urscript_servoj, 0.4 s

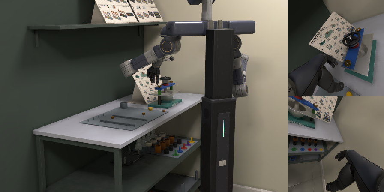R joints 107 13 -61 116 36 -91 -32, 354 -398 152, 0 0 -100, 100 0 0, 84, tips 15 -3 124, 23 96 125, 7 96 125, -10 40 66, -22 39 60. L joints 43 62 -87 107 31 -81 60, 505 123 194, 1 0 -100, -100 1 -1, 58, tips 15 -11 125, 24 -85 126, 6 -84 125, -10 -40 66, -22 -39 59. Torso joints 707. Base. Camera -1967 1197 644, 91 -36 -20, -37 -93 -1
servoj([1.8633, 0.2350, -1.0634, 2.0281, 0.6316, -1.5963, -0.5612]) # right
rq_move(32) # right
set_thumb([0.015, -0.003, 0.124]) # right
set_index([0.023, 0.096, 0.125]) # right
set_middle([0.007, 0.096, 0.125]) # right
set_ring([-0.010, 0.040, 0.066]) # right
set_little([-0.022, 0.039, 0.060]) # right
servoj([0.7483, 1.0851, -1.5152, 1.8699, 0.5477, -1.4199, 1.0486]) # left
rq_move(100) # left
set_thumb([0.015, -0.011, 0.125]) # left
set_index([0.024, -0.085, 0.126]) # left
set_middle([0.006, -0.084, 0.125]) # left
set_ring([-0.010, -0.040, 0.066]) # left
set_little([-0.022, -0.039, 0.059]) # left
set_torso([0.707])
set_base([0.000, 0.000, 0.0000])

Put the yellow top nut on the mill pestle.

servoj([1.8599, 0.2381, -1.0637, 2.0265, 0.6314, -1.5945, -0.5579]) # right
set_index([0.023, 0.097, 0.125]) # right
set_little([-0.021, 0.039, 0.060]) # right
servoj([1.0965, 0.9580, -1.7940, 1.9435, 0.4092, -1.2027, 0.9513]) # left
rq_move(98) # left
set_thumb([0.015, -0.009, 0.125]) # left
set_index([0.024, -0.084, 0.126]) # left
set_middle([0.005, -0.084, 0.125]) # left
set_ring([-0.010, -0.040, 0.067]) # left
set_base([0.000, 0.000, 0.0003])
